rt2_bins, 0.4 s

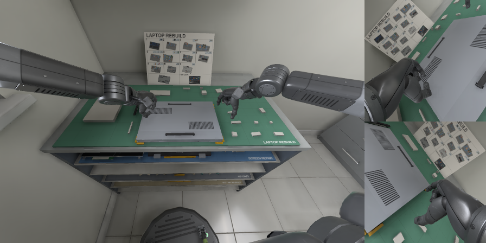R 500 -301 79, 1 0 -100, 97 26 1, 57, tips 15 -3 124, 15 96 125, 6 43 74, -10 40 66, -21 39 60. L 553 33 68, 7 -5 -100, -83 55 -9, 7, tips 17 -31 107, 18 -63 108, 6 -43 74, -10 -41 66, -21 -40 59. Base. Head -11 41. Camera 135 -19 456, 65 -15 -75, -20 -98 2

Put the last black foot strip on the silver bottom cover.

0 128 128 128 128 128 128 103 128 128 128 128 128 128 128 128 128 128 128 128 128 128 128 152 147 128 129 129 245 237 128 128 128 128 128 128 128 128 128 128 128 128 128 128 128 128 128 128 128 128
